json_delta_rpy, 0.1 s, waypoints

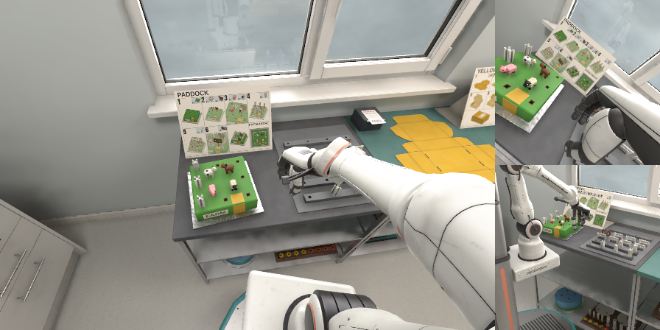R 464 86 144, 0 1 -100, 92 38 1, 49, tips 21 31 177, 34 101 179, 9 102 178, -14 57 93, -30 56 84. Base. Camera 17 168 744, 64 9 -76, 14 -99 0

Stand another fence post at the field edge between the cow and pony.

{"arm": {"position": {"x": 9.1, "y": -30.7, "z": -5.4}, "rotation": {"roll": -0.8, "pitch": -0.3, "yaw": 2.2}, "thumb": {"thumb_x": 0.1, "thumb_y": -0.3, "thumb_z": 0.0}, "index": {"index_x": 0.0, "index_y": 0.2, "index_z": 0.0}, "middle": {"middle_x": 0.0, "middle_y": 0.0, "middle_z": 0.1}, "ring": {"ring_x": -0.1, "ring_y": 0.6, "ring_z": -0.6}, "little": {"little_x": 0.0, "little_y": -0.1, "little_z": -0.9}}, "base": {"forward": 0.3, "left": 0.3, "turn_left": 0.0}}
